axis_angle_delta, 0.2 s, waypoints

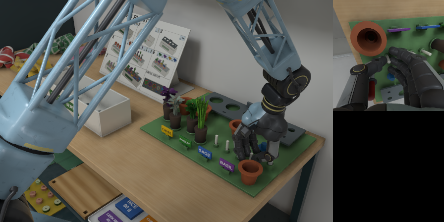R 626 -368 51, 13 17 -98, 56 80 21, 5, tips 0 -16 176, 30 9 177, 0 13 179, -30 9 177. Base. Camera -190 -374 662, 81 27 -51, 31 -95 0

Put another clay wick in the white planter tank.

gripper: 0.0; thumb: 0.0 0.5 -0.2; index: 0.0 0.0 0.0; middle: 0.0 -0.4 -0.1; ring: 0.0 0.0 0.0
base: 0.0 0.0 0.0
